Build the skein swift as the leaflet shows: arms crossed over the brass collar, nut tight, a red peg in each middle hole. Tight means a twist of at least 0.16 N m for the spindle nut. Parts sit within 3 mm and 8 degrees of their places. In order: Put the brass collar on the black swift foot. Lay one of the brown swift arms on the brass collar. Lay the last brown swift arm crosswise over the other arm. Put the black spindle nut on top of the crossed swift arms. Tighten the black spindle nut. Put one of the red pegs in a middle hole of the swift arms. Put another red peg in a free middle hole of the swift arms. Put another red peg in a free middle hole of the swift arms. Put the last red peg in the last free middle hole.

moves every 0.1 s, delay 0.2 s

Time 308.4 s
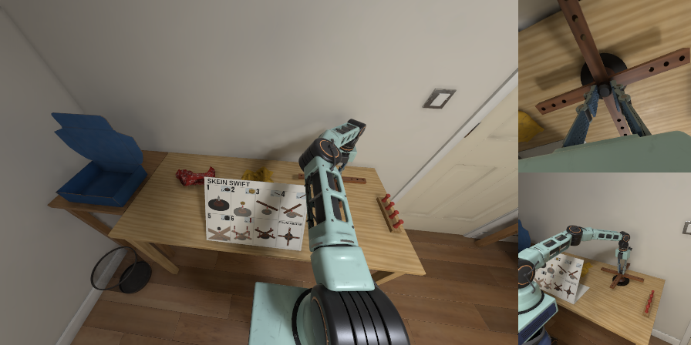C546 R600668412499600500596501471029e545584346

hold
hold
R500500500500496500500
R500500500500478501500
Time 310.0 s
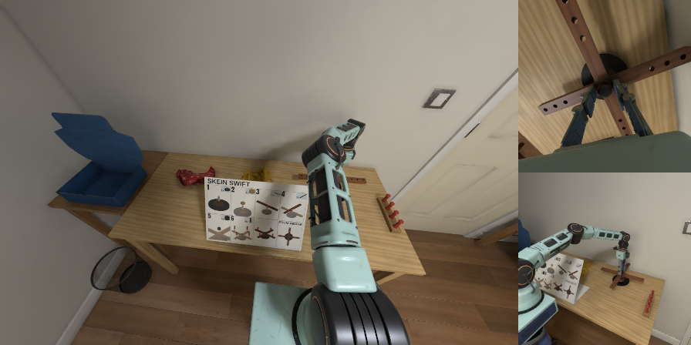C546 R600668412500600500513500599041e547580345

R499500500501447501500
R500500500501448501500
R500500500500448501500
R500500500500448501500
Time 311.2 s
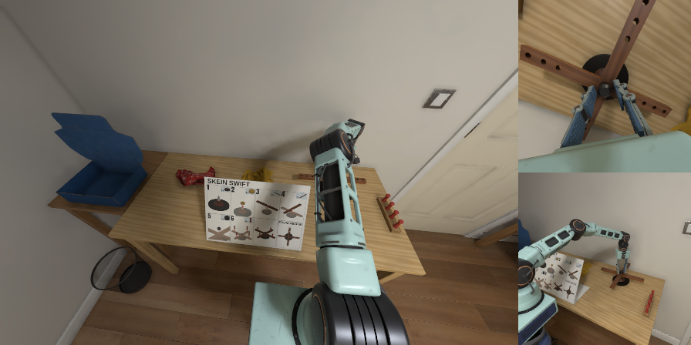C546 R600668412500600500423500436041e551574344

R500500500500447501500
R500501500500447501500
R500500500500451501500
R500499500500465501500e507494497
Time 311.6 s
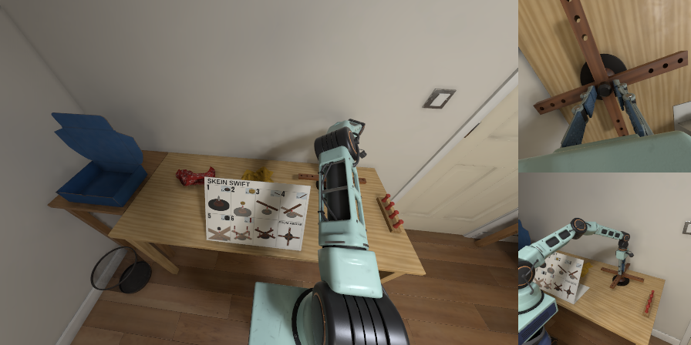C546 R601668412500600500492500400041e553572343

R500500500500480501500
R500500500500492500500
hold
hold
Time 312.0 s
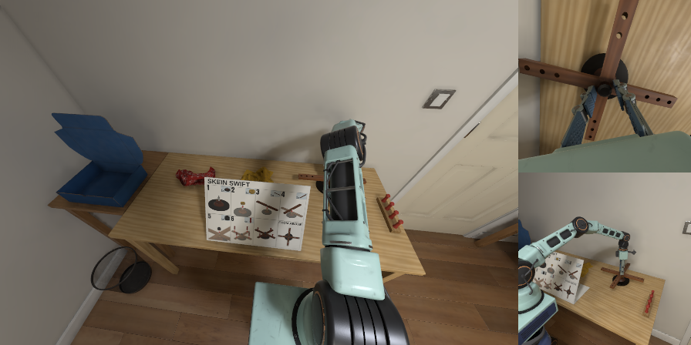C546 R601668412500600500545500410041e556570343

R500500500500500500460
hold
hold
hold
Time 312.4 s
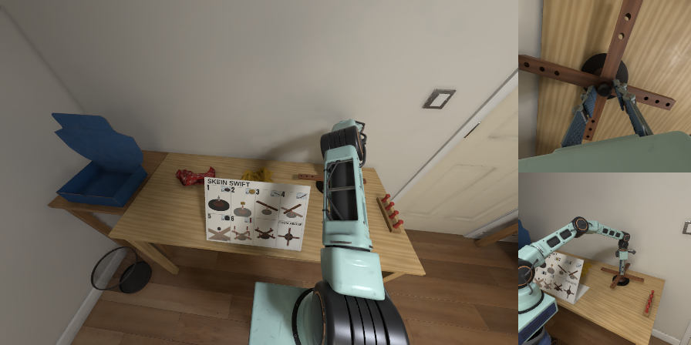C546 R600668412500600500546500411039e555570343

R500500500
hold
hold
hold
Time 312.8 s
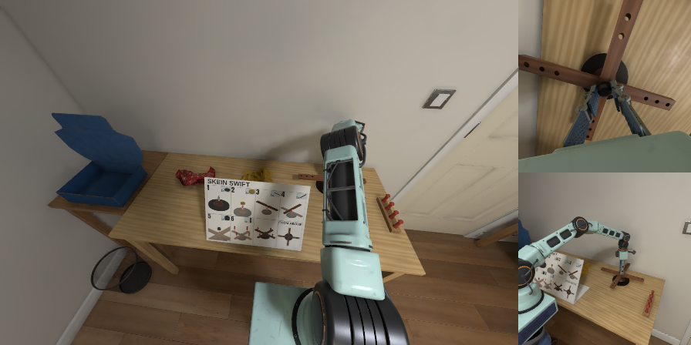C546 R600668412500600500546500411028e555570343

R500500500500522500500
R500500500500544500500
R500500500500552499500
R500500500500553499500
R500500500500553499500
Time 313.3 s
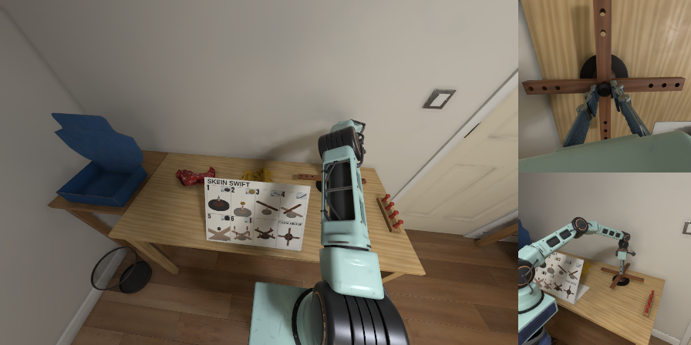C546 R600668412500600500506500400028e555571343

R500500500499552499500
R500500500499553499500
R500500500500553499500
R500500500500552499500
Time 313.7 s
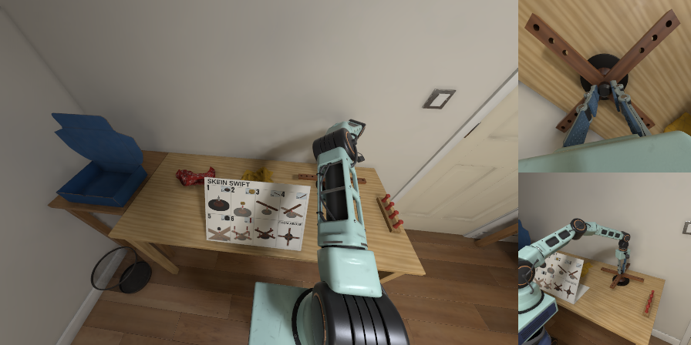C546 R601668412499600500433500426028e552573344

R500500500499553499500
R500500500499553499500
R500500500500553498500
R500500500500552498500
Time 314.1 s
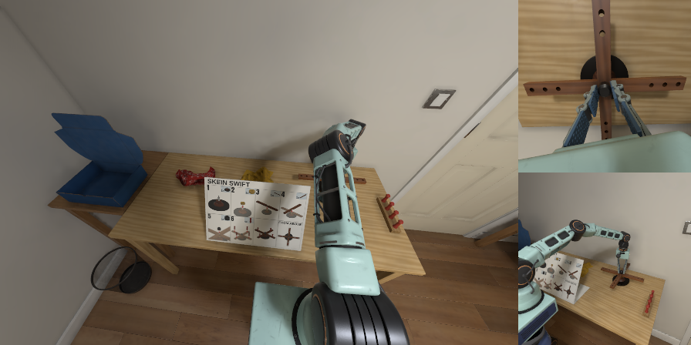C546 R601668412499600500400499496028e550576344

R500500500499553499500
R500500500499553499500
R500500500499553498500
R500500500499553498500
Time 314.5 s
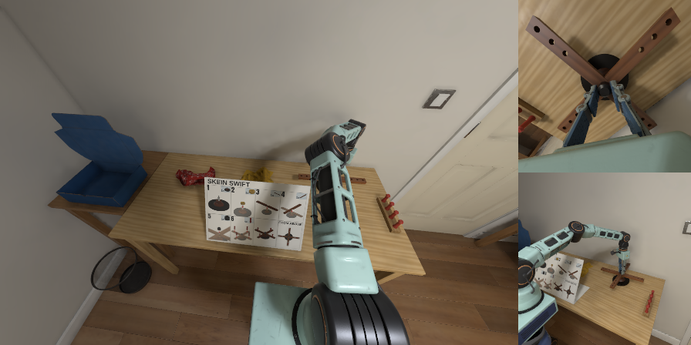C546 R600668412499600500428499569028e548578345

R500500500499553499500
R500500500499552499500
R500500500499553499500
R500500500499553499500
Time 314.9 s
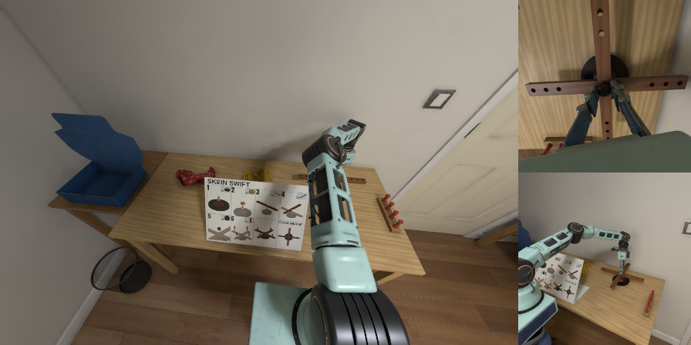C546 R601668412500600501498499600028e547580345

R500500500499552499500
R500500500500552499500
R500500500500552499500
R500500500500553499500
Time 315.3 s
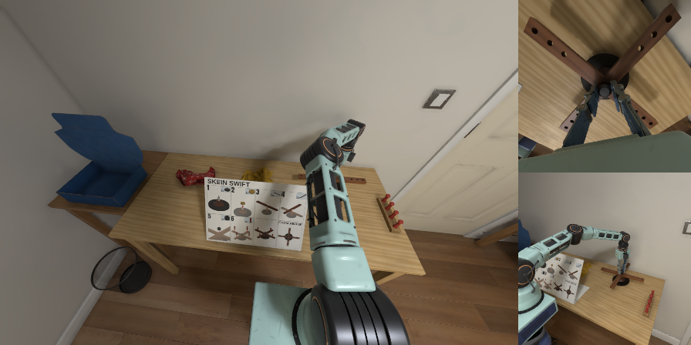C546 R601668412500600500570500572028e546582346

R500500500500553499500
R500500500500553499500
R500500500500550499500
R500500500500535499500
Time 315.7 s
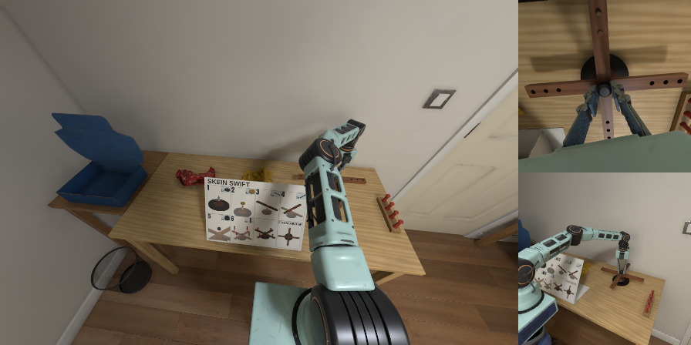C546 R600668412500600500600500500028e545584346

R500500500499519499514
R500500500499508499513
hold
R500500500500500500500
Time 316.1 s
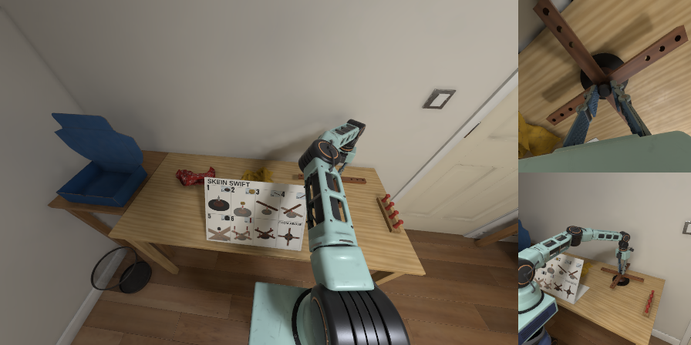C546 R601668412500600500590500456032e545585346

R500500500500496500500
R500500500500478500500
R499500500500458501500
R500500500500449501500
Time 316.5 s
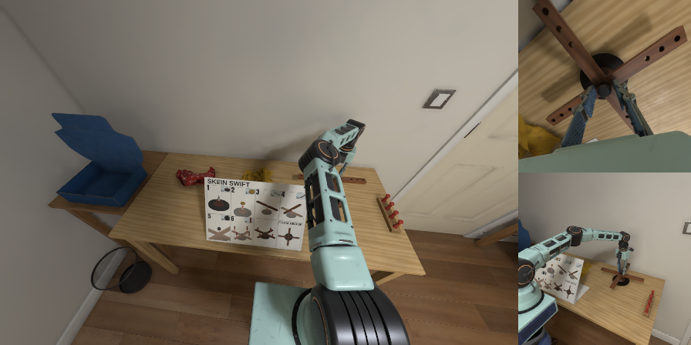C546 R600668412500600500592500461041e545585346

R501500500500447501500
R500500500500448501500
R500500500500447501500
R500500500500448501500
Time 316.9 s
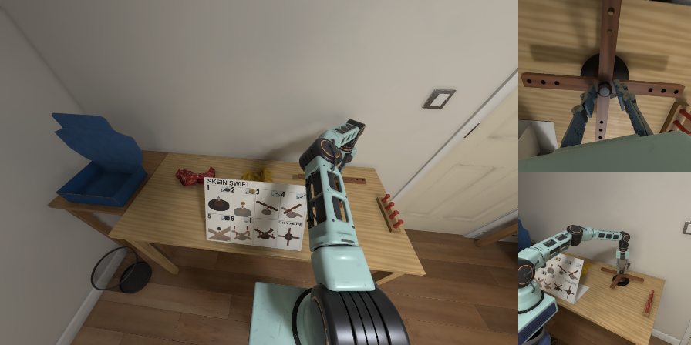C546 R601668412500600500594500535041e545584346

R500500500500448501500
R500500500500448501500
R500500500501448501500
R500500500501447501500
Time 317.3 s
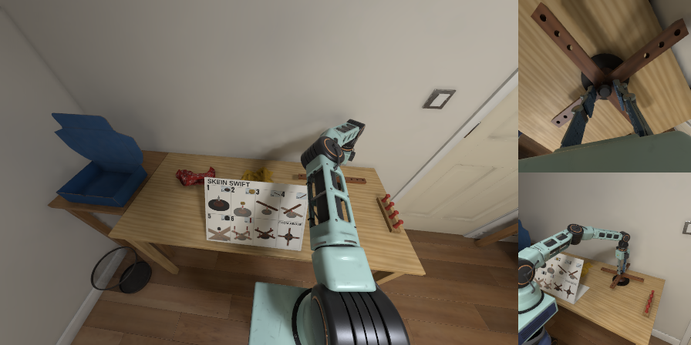C546 R600668412500600500541500591041e546582346

R501500500500447500500
R500500500500447501500
R500500500500448501500
R500500500500448501500
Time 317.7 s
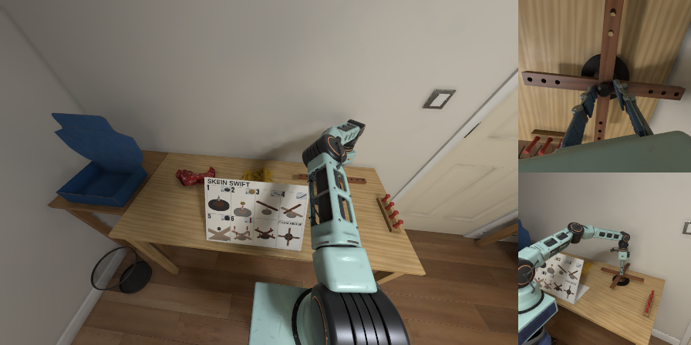C546 R601669412500600500463500593041e547580345

R499500500500447501500
R500499500500447501500
R500499500501447501500
R500500500501448501500
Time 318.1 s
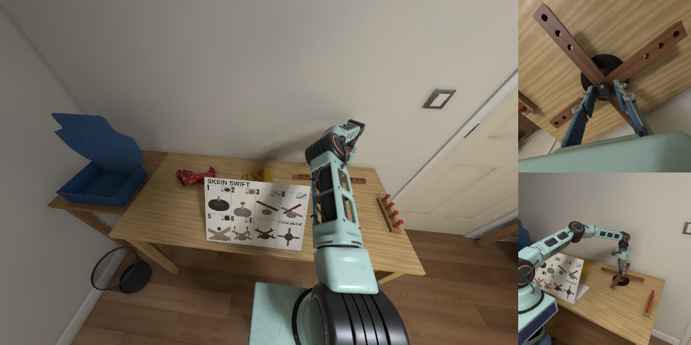C546 R600669412500600500408500539041e549578345

R500501500500447500500
R500500500500447500500
R500499500500447501500
R500500500500448501500
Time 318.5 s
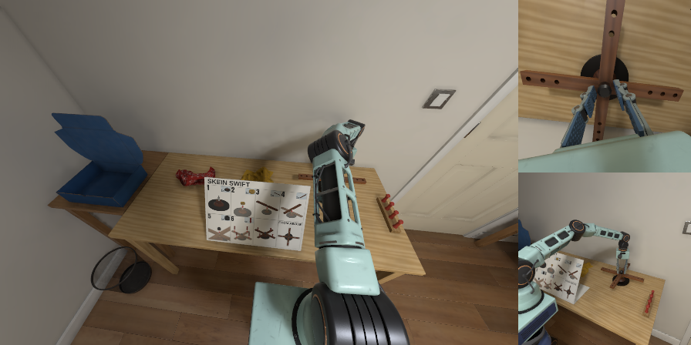C546 R600669412500600500408500461041e550576344

R500500500500448501500e508493497
R500500500500447501500
R501499500500448501500
R500500500500448501500
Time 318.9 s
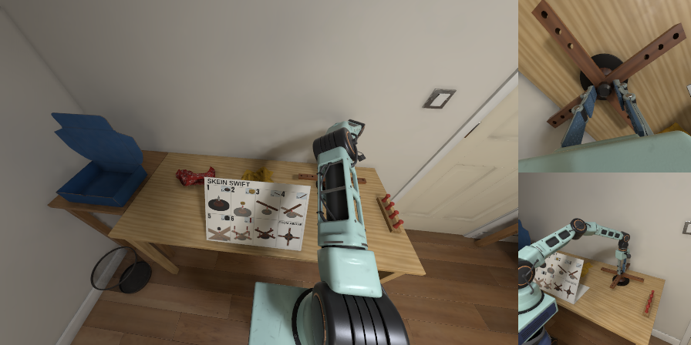C546 R600668412500600500463500407041e552573344

R499500500500451501500
R500500500500464501500
R501500500500481500500
R500500500500492500500
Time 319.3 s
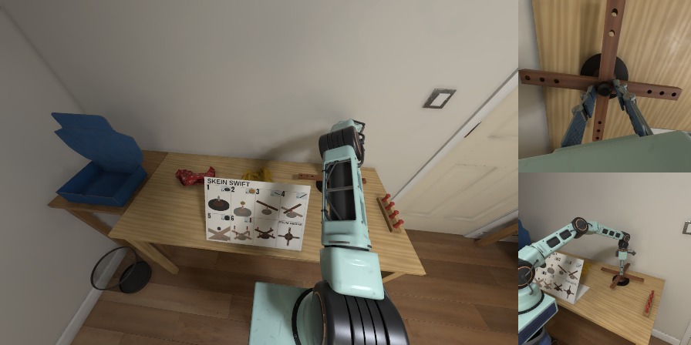C546 R600668412500600500536500407041e555571343

hold
hold
R500500500500501500460
hold
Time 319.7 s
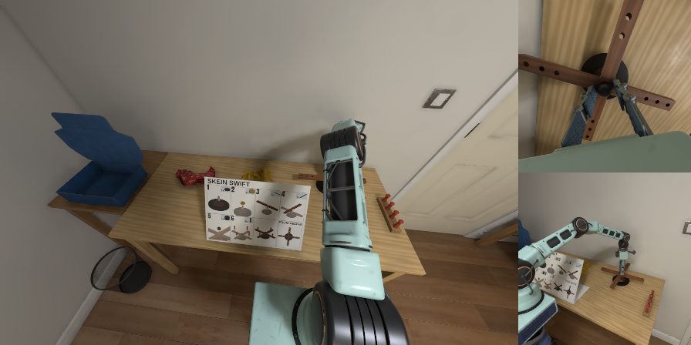C546 R600668412500600500547500412041e555570343

hold
hold
hold
hold
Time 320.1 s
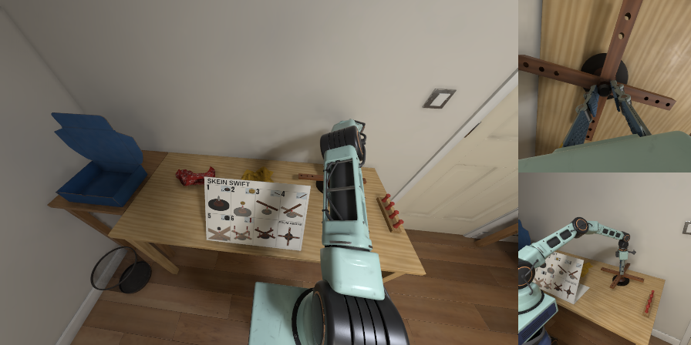C546 R600668412500600500546500411029e555570343

hold
hold
R500500500500522500500
R500500500500544499500
R500500500500551499500
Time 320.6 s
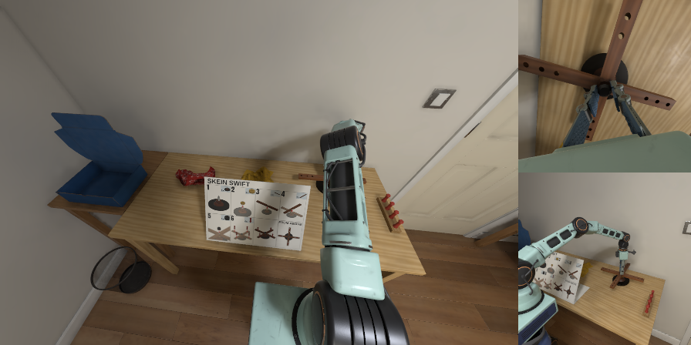C546 R600668412500600500542500409028e555570343

R500500500500552499500
R500500500499553499500
R500500500499553499500
R500500500500553499500
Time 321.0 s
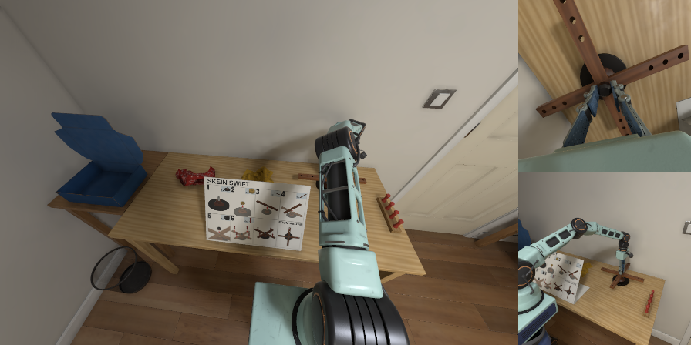C546 R600668412500600500467500406028e553572343

R500500500500552499500
R500500500499553499500
R500500500499553499500
R500500500500553499500
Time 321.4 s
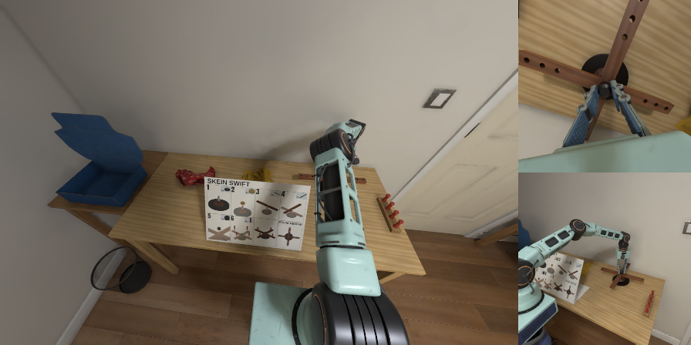C546 R600668412499600500410500457028e551574344

R500500500500552499500
R500500500499552498500
R500500500499552498500
R500500499500552499500
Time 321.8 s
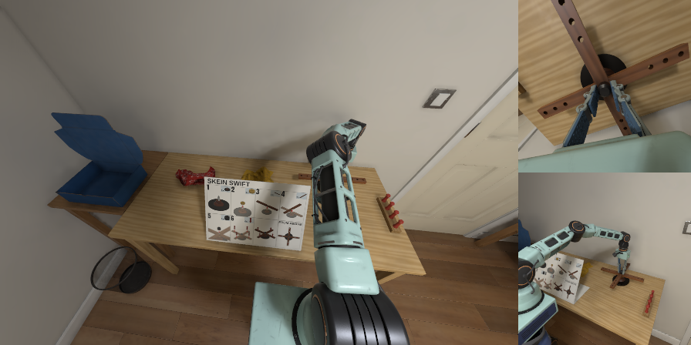C546 R600668412499600500406499535028e549577345

R500500499500553499500
R500500500499554499500
R500500500499553499500
R500500500499553499500
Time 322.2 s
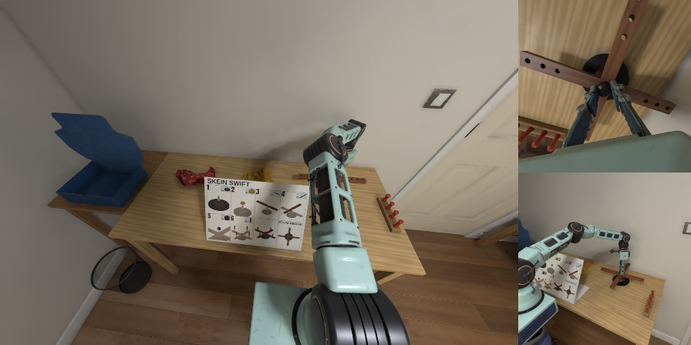C546 R601668412499600501459499591028e547579345

R500500500499553499500
R500500500499553499500
R500500500499553499500
R500500500499553499500
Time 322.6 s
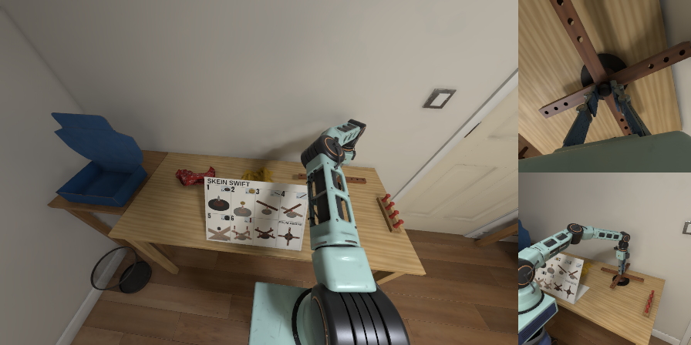C546 R601668412500600501536499593028e546581346

R500500500499552499500
R500500500500553499500
R500500500500553499500
R500500500500552499500
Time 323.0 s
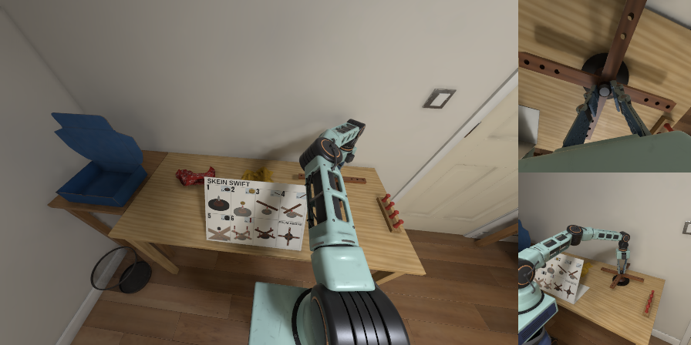C546 R601668412500600500592500539028e545583346

R500500500500551499500
R500500500500536499500
R500500500500519499515
R500500500500508499513
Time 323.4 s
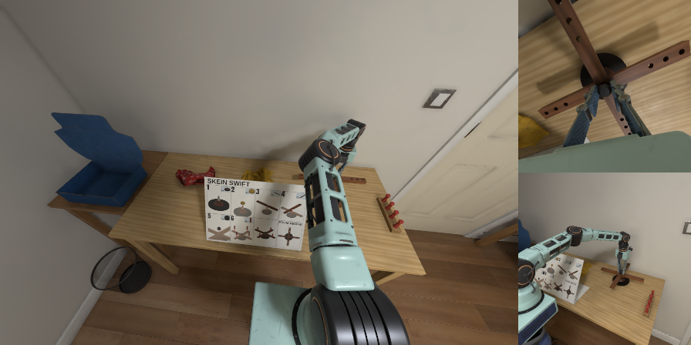C546 R600668412499600500594501466028e545584346

hold
hold
R500500500500496500500
R500500500500477501500
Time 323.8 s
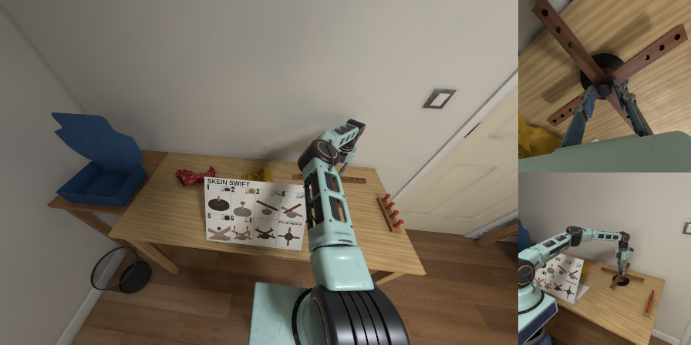C546 R600668412500600500590500456041e544585346

R500500500500457501500
R501500500500448501500
R500500500500446501500
R500500500500446501500
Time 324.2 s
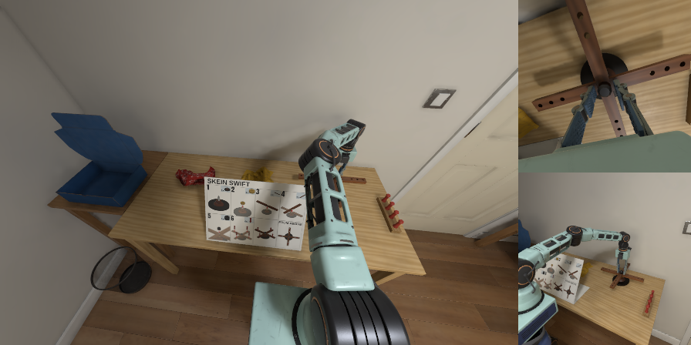C546 R600668412500600500600500497041e545584346

R500500500500446500500
R500500500500446500500
R500500500500447501500
R500500500500447501500
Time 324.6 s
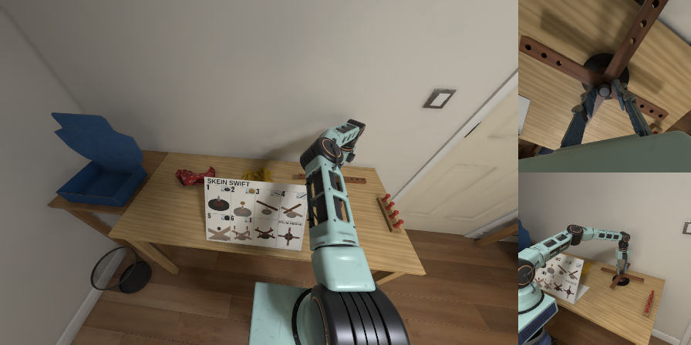C546 R601668412500600500571500571041e546583346

R500500500500446501500
R499500500500446501500
R501500500500446501500
R500500500500446501500
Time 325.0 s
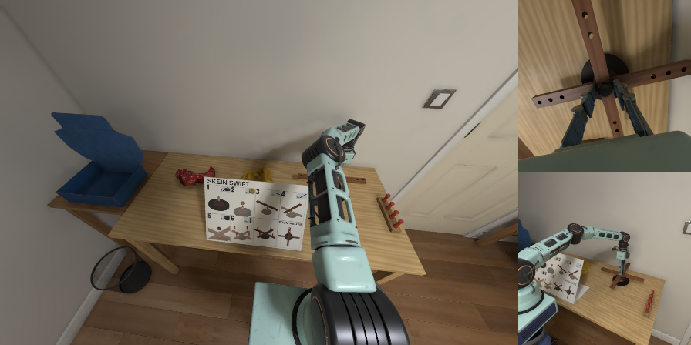C546 R600668412500600500497500600041e547581345

R500499500501446501500
R500500500501446501500
R500500500500446501500
R500500500500446501500
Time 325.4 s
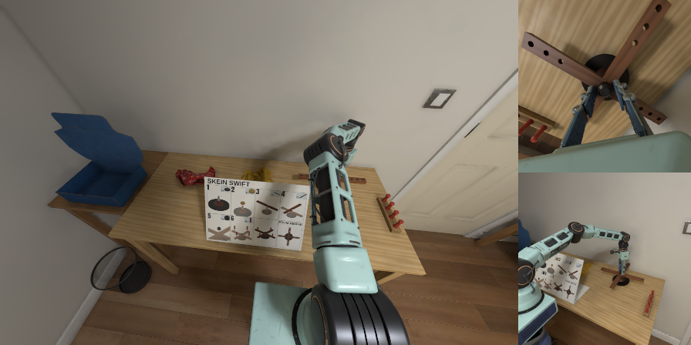C546 R601668412500600500426500567041e548579345

R500500500500447501500
R500500500500446501500
R500500500500445501500
R500499500501446501500
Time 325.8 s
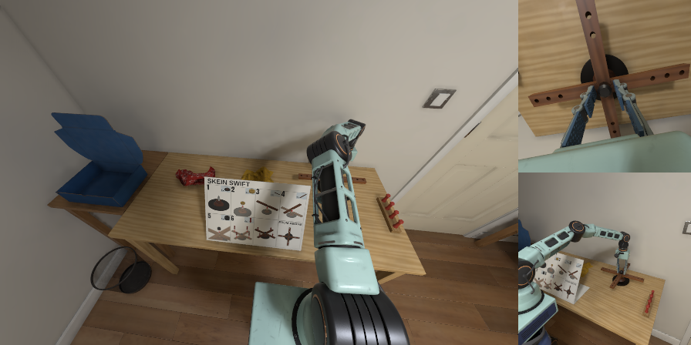C546 R601668412500600500400500492041e549577345

R500499500501447501500
R500500500500447500500e507492498
R500501500500447500500
R500500500500446501500
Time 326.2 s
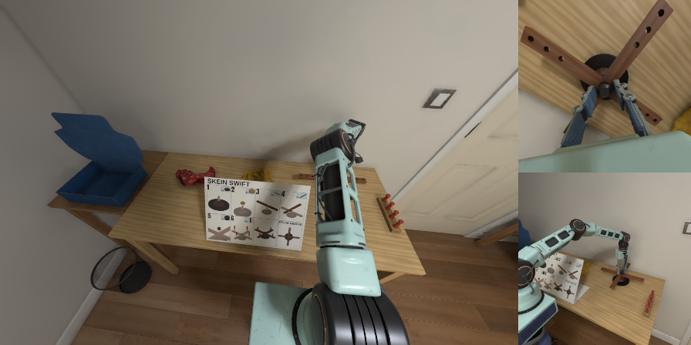C546 R601668412500600500437500422041e551574344

R500500499500449501500
R500500500500465501500
R500499500500481500500
R500500500500492500500
